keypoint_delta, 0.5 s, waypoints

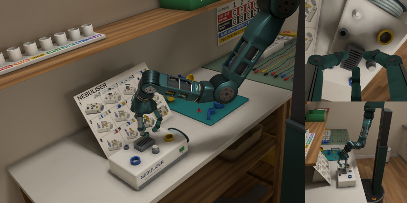R -109 688 1068, 0 100 0, 63 0 -78, 34, tips 0 -26 152, 21 12 152, -22 12 152. Base. Camera 827, -6 47 88, 99 13 0

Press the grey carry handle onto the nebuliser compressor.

R614498664530501515480500482t500498500i503502500m497502500 B500500500
